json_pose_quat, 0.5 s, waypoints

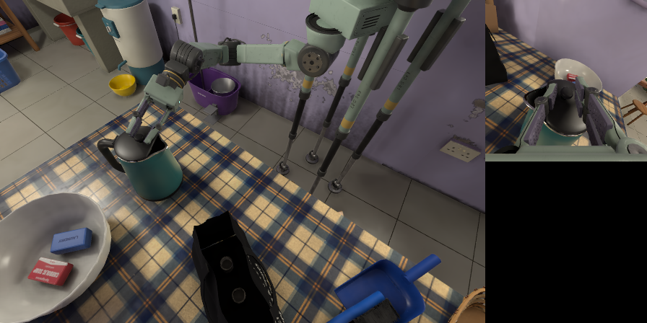R 838 92 231, 74 59 -32, 67 -64 38, 32. Camera 777 558 675, -24 -51 -82, -90 43 0
{"arm": {"position": [0.838, 0.092, 0.231], "rotation": [0.075, -0.698, -0.418, -0.577], "gripper": 0.032}}

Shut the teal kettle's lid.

{"arm": {"position": [0.802, 0.079, 0.305], "gripper": 0.070}}
